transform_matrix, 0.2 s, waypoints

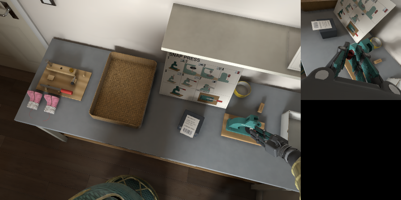R 762 -310 238, 28 70 -65, 93 -37 -1, 18. Base. Camera 239 -36 1370, 29 20 -94, 60 -80 1
matrix: 0.246 0.929 0.277 0.762 0.606 -0.370 0.704 -0.310 0.756 -0.006 -0.654 0.238; gripper: 0.018
base: 0.000 0.000 0.000

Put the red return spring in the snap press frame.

matrix: 0.147 0.975 0.164 0.780 0.618 -0.220 0.755 -0.334 0.772 -0.010 -0.635 0.238; gripper: 0.010
